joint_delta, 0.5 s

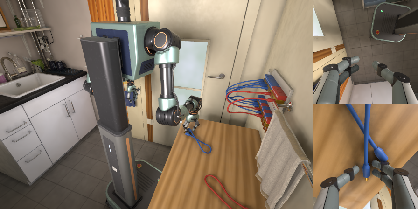R joints -21 14 104 15 -81 -139, 299 -293 797, 3 4 -100, -79 62 0, 29, tips 0 -24 145, 12 22 146, -12 23 146. L joints -25 6 120 6 -95 9, 278 258 866, 0 0 -100, -99 -10 0, 29, tips 0 24 146, 12 -23 147, -12 -23 146. Torso joints 855. Base. Camera -528 -652 1523, 67 54 -51, 62 -79 -2

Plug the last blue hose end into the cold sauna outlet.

R503493494487499502492t500505500i500497501m500495500 L501499500500499500499t500500500i500500500m500500500 B500500500
